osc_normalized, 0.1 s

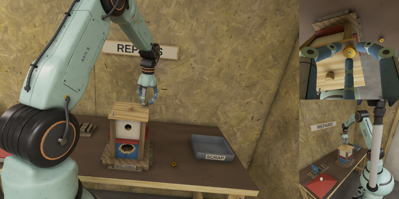R 471 -212 271, 0 -1 -100, -69 -73 0, 32, tips 0 -24 147, 20 11 146, -21 12 146. Base. Camera -339 -224 610, 93 -1 -37, 3 -100 9

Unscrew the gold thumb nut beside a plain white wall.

[0.000, 0.000, 0.000, -0.001, 0.002, -0.310, 0.55, 0.000, 0.000, 0.000, 0.000, 0.000, 0.000, 0.000, 0.000, 0.000, 0.000, 0.000, 0.000]
